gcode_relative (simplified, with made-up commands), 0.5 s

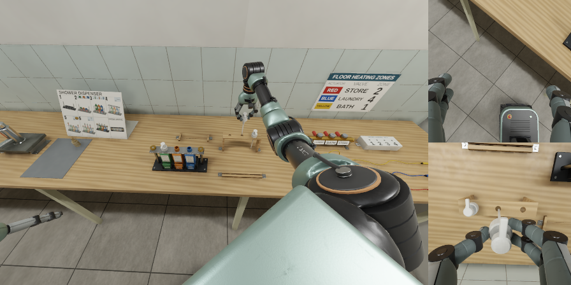R 563 -554 1080, 1 0 -100, 53 85 0, 22, tips 0 -20 145, 12 19 146, -12 19 146. L 501 301 1124, 42 -5 -91, -2 -100 5, 126, tips 0 75 145, 12 -74 147, -12 -74 147. Base. Head -35 47. Camera 119 -47 1594, 55 -39 -73, -58 -82 0

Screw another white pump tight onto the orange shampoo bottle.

T1 G91 G1 X29.9 Y98.3 Z39.0 A-1.9 B-9.4 C0.6 S7.3
